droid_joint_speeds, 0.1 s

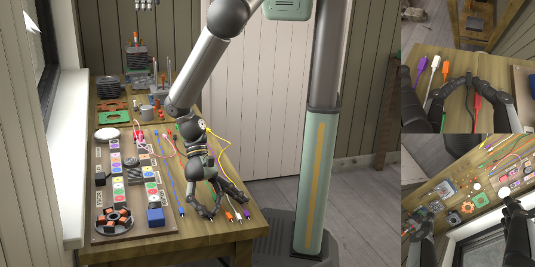R joints 127 -2 -118 79 -69 42 80, 546 39 454, 0 0 -100, 0 100 0, 126, tips 0 -75 145, 23 74 147, 0 74 147, -23 74 147. L joints 44 73 -105 84 -61 -37 -38, 178 673 17, -33 57 -75, 85 52 2, 10, tips 0 16 145, 23 -102 129, 0 -11 147, -23 -104 128. Torso joints 910. Base. Camera -32 1587 686, 22 -88 -43, -97 -24 -1

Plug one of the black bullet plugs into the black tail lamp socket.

[0.00, 0.01, 0.00, 0.01, 0.00, -0.01, 0.00, 0.00, 0.000, 0.000, 0.000, 0.000, 0.000, 0.000, 0.000, 0.000, 0.000, 0.000, 0.000, 0.000, 0.07, 0.11, 0.04, 0.15, -0.13, -0.04, 0.03, 1.00, 0.000, -0.086, -0.050, 0.000, 0.020, 0.015, 0.000, 0.115, -0.096, 0.000, 0.010, 0.005, 0.001, 0.000, 0.000, 0.00]
